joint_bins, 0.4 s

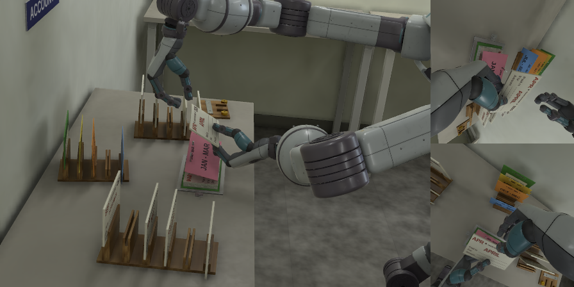R joints 118 22 -78 71 82 -99 48, 825 -42 235, -56 0 -83, 83 0 -56, 15, tips 20 40 153, 33 75 154, 8 76 155. L joints 109 35 -113 122 -16 -64 -95, 723 -55 137, 75 -58 34, -45 -7 89, 0, tips 22 -48 153, 32 -66 155, 6 -68 154. Torso joints 407. Base. Camera 710 1671 907, 1 -91 -42, -100 -5 8

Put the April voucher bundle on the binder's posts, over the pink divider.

132 138 121 164 92 161 153 32 128 128 128 128 128 128 128 128 128 146 131 130 134 201 151 121 0 128 128 128 128 128 128 128 128 128 128 128 128 128
